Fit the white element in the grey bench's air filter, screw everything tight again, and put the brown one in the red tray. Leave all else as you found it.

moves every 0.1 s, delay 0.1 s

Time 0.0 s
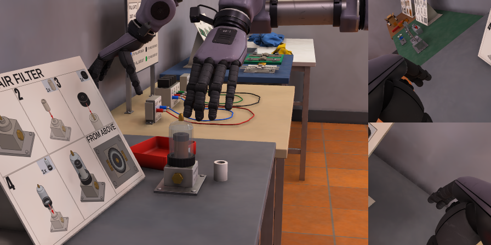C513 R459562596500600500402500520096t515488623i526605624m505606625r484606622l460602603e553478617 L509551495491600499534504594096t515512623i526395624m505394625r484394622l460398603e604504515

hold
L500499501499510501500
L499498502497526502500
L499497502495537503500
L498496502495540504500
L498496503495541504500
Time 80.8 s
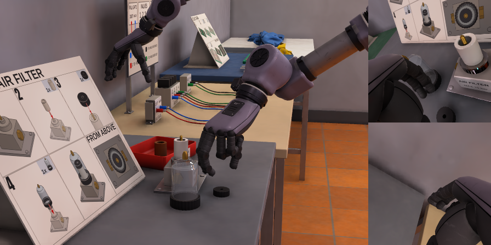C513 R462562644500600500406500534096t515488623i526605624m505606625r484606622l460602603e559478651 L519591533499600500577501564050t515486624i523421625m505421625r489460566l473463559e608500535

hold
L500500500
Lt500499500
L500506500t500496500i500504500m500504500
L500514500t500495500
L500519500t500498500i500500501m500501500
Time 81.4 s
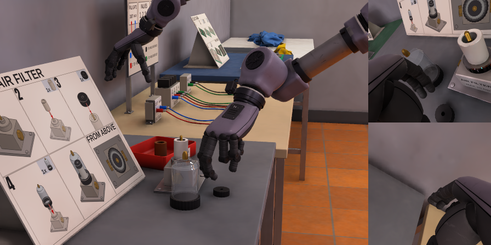C513 R462562644500600500406500534096t515488623i526605624m505606625r484606622l460602603e558478651 L519592533500600500573500568048t515485624i523422625m505422625r489460566l473463559e605501538

L500520500t501489499i500504500m500504499r500500499l500500499
L500516500t500499500i500502500m500501500r500500501l500500501
L500510500t500497501i499505500m500505501r500500501l500500501
L500505500t499498501i500504500m500507501r500500501
Li500504500m500504500
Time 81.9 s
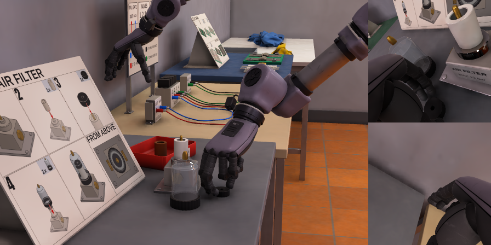C513 R462562644500600500406500534096t515488623i526605624m505606625r484606622l460602603e559478651 L519600533500600500573500568037t515479624i523427625m505426625r489460566l473463560e601503539

Lt500495500i500505500m500505500l500500499
Lt500496500i500505500m500503500
Lt501493498i500502499m500503499r500500499
Lt502480494i499507498m500508497r500500497l500500498
L500496500500498500500t503473491i499510497m500511495l500500497
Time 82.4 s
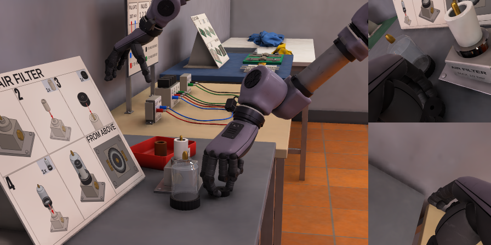C513 R462562644500600500406500534096t515488623i526605624m505606625r484606622l460602603e558478651 L519601533500600500573500568028t515475625i522432625m505433626r489460566l473463559e600503539

L499486500499495500500t502477492i499511497r500500497
L499476500500488500500i499512497m500512495r500500497l500500498
L499470501500475500500t501479493r500500497l500500498
L498467502500465500500r500500497l500500498
L494466505500460500500m500511496r500500497l500500498
